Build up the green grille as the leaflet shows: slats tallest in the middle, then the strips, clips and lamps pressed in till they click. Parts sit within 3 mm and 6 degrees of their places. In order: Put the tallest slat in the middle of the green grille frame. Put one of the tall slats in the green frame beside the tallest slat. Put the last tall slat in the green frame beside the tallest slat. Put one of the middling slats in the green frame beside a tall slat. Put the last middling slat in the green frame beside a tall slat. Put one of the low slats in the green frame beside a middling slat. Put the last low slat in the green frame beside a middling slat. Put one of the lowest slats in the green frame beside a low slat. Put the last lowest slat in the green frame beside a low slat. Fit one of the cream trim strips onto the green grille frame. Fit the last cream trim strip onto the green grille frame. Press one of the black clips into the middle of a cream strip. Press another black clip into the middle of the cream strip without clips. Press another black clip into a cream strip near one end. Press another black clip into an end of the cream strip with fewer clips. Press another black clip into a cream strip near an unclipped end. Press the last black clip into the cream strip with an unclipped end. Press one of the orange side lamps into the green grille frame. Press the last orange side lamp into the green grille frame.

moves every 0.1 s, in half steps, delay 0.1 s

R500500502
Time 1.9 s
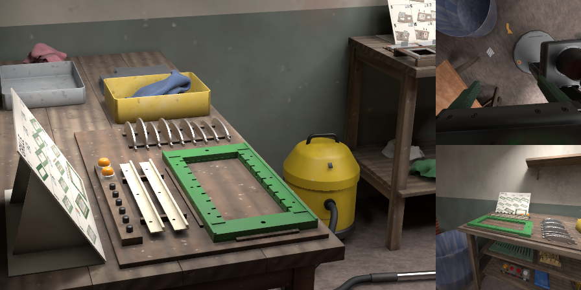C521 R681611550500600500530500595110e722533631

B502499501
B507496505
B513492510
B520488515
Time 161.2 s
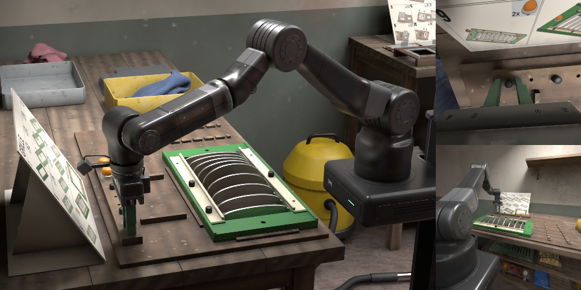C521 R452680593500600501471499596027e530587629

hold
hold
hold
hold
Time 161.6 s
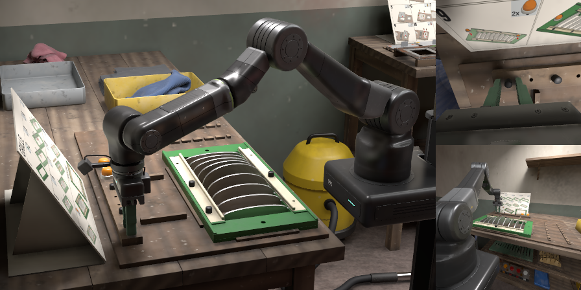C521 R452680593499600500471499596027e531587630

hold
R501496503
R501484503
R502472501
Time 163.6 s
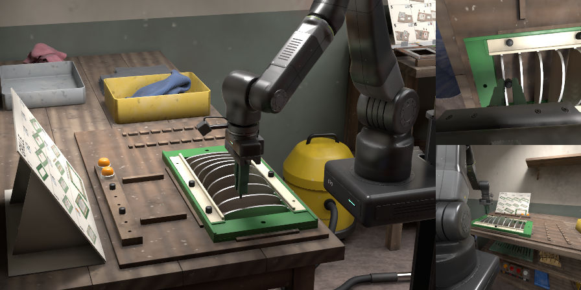C521 R515667617499600500471499596013e570545650

R595500538
R591502536
R580508532499500497500
R567514526
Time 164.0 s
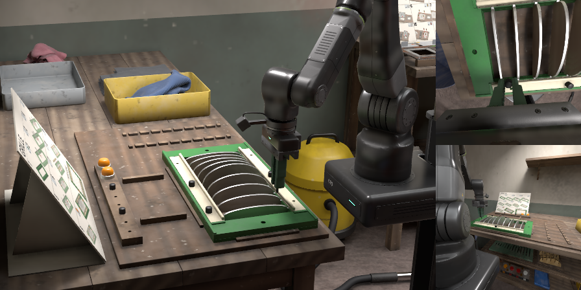C521 R535668625499600500471500596013e583539658

R542518518
R520520509
R507514503
hold
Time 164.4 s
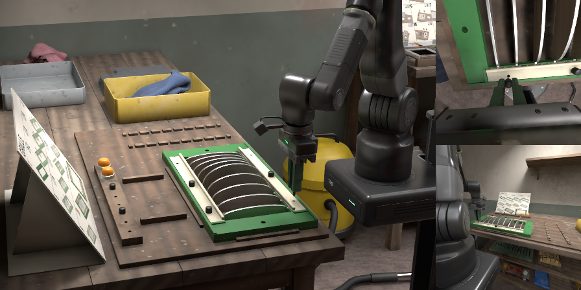C521 R543672628500600500471500596013e587538659

hold
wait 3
R497500501
hold
hold
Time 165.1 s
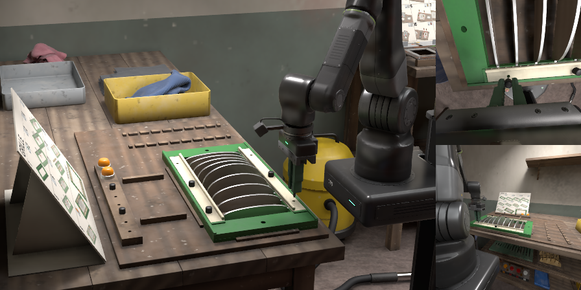C521 R543672628500600500471500596013e586538659

R502500501
hold
R500502500
R499508502
R501516503
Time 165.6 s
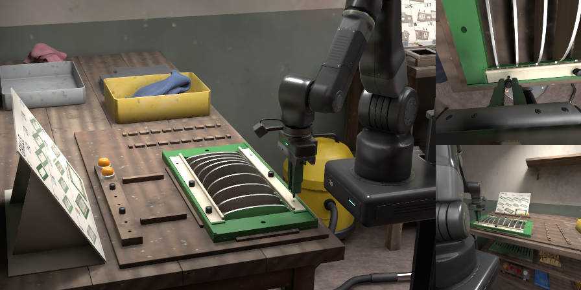C521 R543673628500600500471500596013e586538658

R501522503
R500524500
R500520500
R501518503
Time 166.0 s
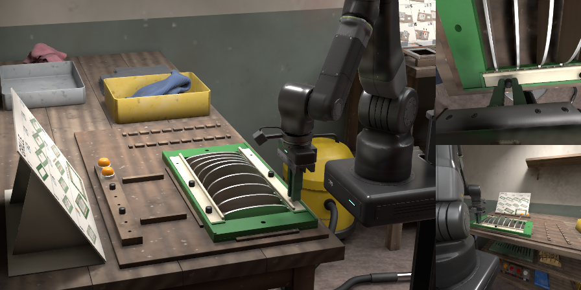C521 R543678628500600500471500596013e583540655

R501516503
R501518503
R501520503
R501516503
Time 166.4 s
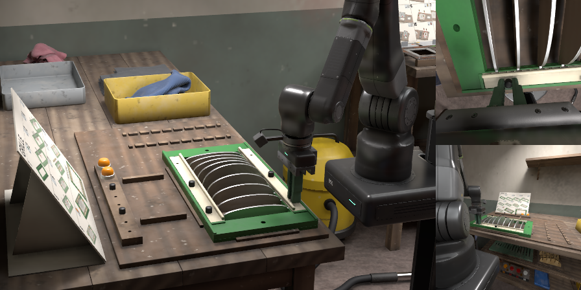C521 R543679628499600499471500596014e582540653

R501504503
R501494503
R501492503
hold
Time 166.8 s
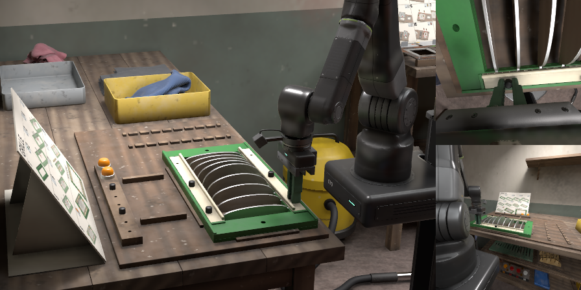C521 R543679628500600500471500596013e582540653

hold
R501490503500500500514
hold
hold
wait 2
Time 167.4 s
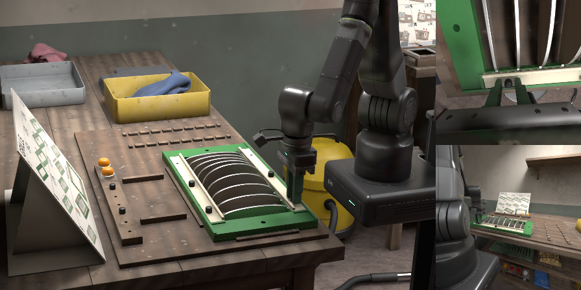C521 R543678628500600500471500596028e582540654

hold
R500496500
R502484501
R493476501
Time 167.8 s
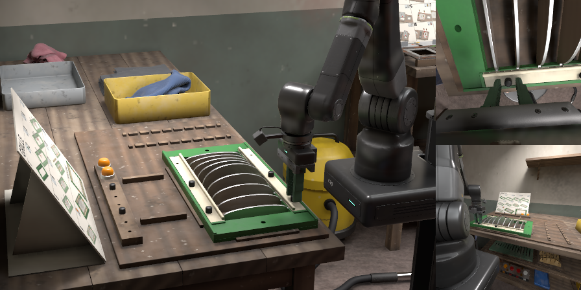C521 R543677628500600500471500596027e583540654

R475474498
R449480493
R422486489
R403492487
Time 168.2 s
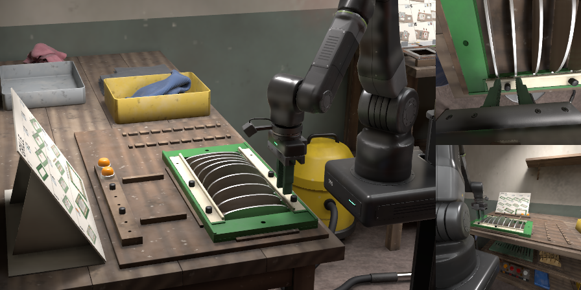C521 R535672627500600500471500596027e583539657

R397498487
R397500487
R397500487
R397500487
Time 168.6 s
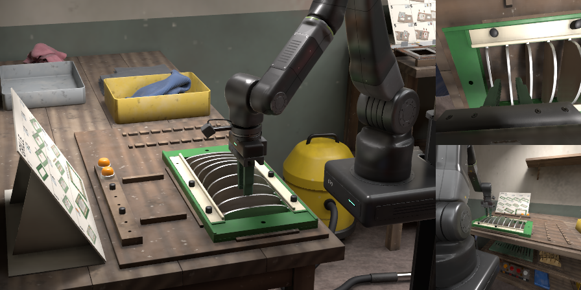C521 R512671623500600500471500596027e570544652

R399502488
R399502488
R399500488
R399500488
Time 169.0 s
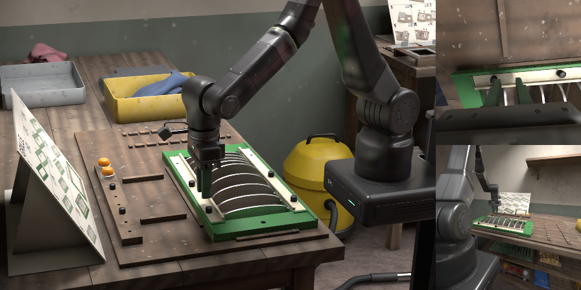C521 R488672620501600500471500596027e556553648

R400500486
R400502486
R399502488
R403504487
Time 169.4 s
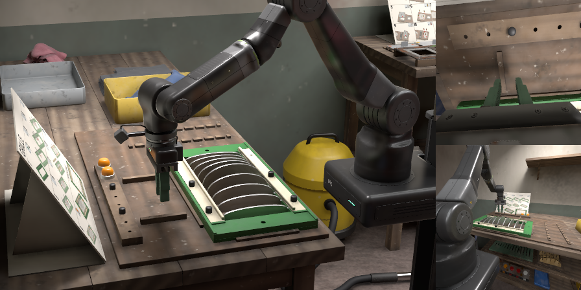C521 R465672617501600500471500596027e542564644

R413504489
R430506492
R452508495
R475508498
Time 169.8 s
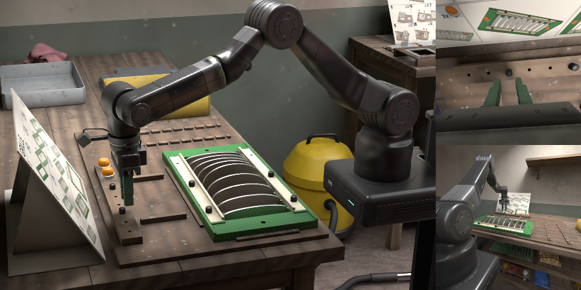C521 R447674614500600500471500596027e529578642

R492502499
hold
R502498501
hold
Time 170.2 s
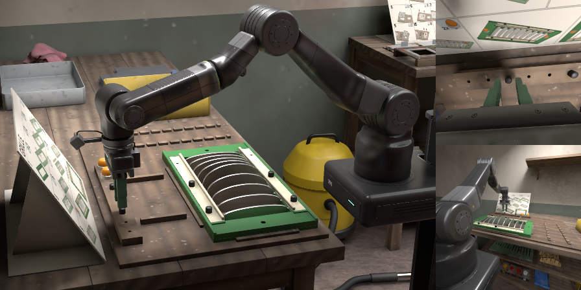C521 R445675614500600500471500596027e527582641

hold
hold
R504496502
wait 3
R502508501
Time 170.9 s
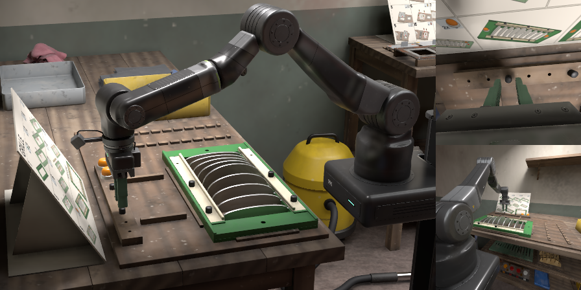C521 R445674614500600500471500596027e527581641

R504516502
R504520502
R504520502
R501516503
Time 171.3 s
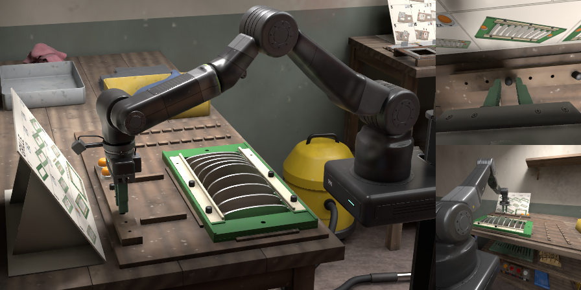C521 R445678614500600500471500596027e527582641

R501508503
hold
hold
R502498501500498500473
